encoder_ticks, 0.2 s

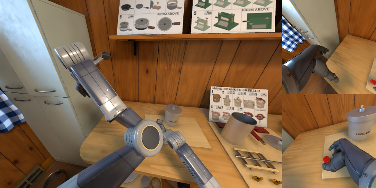R joints 29 36 -59 94 19 -51 79, 598 -7 848, 28 74 -61, 94 -35 0, 35, tips 15 12 124, 15 81 125, 6 43 74, -10 40 66, -21 39 60. L joints -37 98 43 91 -82 -102 7, 518 256 1138, 24 -23 -95, -59 -80 4, 96, tips 15 12 123, 21 -106 124, 4 -106 125, -13 -107 122, -28 -104 102. Torso joints 473. Base. Camera 125 8 1363, 88 8 -46, 9 -100 0
2374,2454,1373,3117,2264,1465,2950,35,15,12,124,15,81,125,6,43,74,-10,40,66,-21,39,60,1630,3168,2540,3088,1115,891,2130,96,15,12,123,21,-106,124,4,-106,125,-13,-107,122,-28,-104,102,473,0,0,2048

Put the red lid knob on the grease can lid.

2372,2452,1373,3115,2261,1466,2951,35,15,12,124,15,82,125,6,43,73,-10,40,66,-21,39,60,1630,3168,2540,3088,1115,891,2130,96,15,12,123,21,-106,124,4,-106,125,-13,-107,122,-28,-104,102,473,0,0,2048
